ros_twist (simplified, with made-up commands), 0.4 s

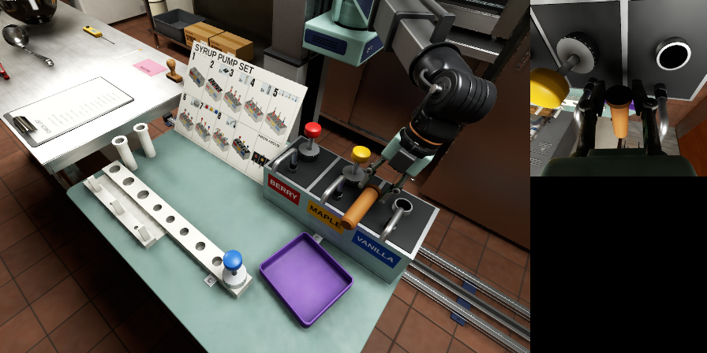R 438 -598 177, -19 -19 -96, 98 -1 -19, 37. Base. Camera 497 -1040 634, -42 52 -75, 76 65 2

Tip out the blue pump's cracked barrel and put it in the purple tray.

twist: {linear: {x: 0.001, y: 0.013, z: -0.037}, angular: {x: -0.97, y: -0.01, z: 0.00}}
gripper: {position: 0.027}
cmd_vel: {linear: {x: 0.000, y: 0.000}, angular: {z: 0.000}}
